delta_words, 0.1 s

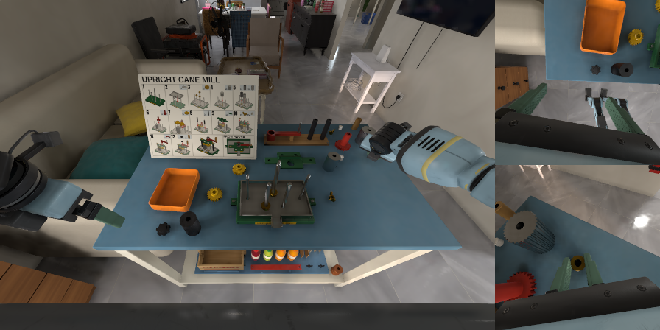R 505 493 500, 44 77 46, 71 2 -71, 25. L -311 325 158, 2 99 16, 98 1 -18, 110. Base. Head 0 48. Camera 510, 0 74 67, 100 0 0

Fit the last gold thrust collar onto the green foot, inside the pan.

R left 1 up 9 near 1 tipaway 0 close 25 L right 0 B500500500
